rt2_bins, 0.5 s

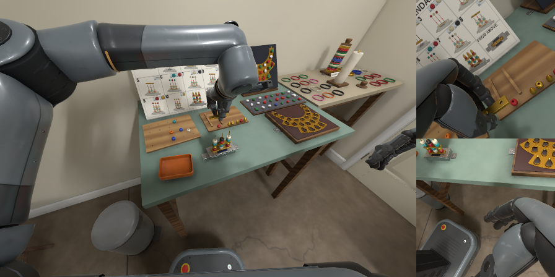R 265 -435 1015, -60 47 -65, 79 25 -56, 96, tips 17 -13 122, 29 106 123, 6 107 125, -18 107 121. L 540 -59 966, 5 2 -100, -96 -28 -5, 10, tips 17 -34 123, 25 -60 125, 6 -60 124, -13 -42 57. Base. Head -2 46. Camera 131 -3 1267, 69 -3 -72, -4 -100 0

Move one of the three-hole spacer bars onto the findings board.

0 128 128 128 128 128 128 0 128 128 128 128 128 128 128 128 128 128 128 128 201 133 90 128 128 128 255 128 128 128 128 128 128 128 128 128 128 128 128 128 128 128 128 128
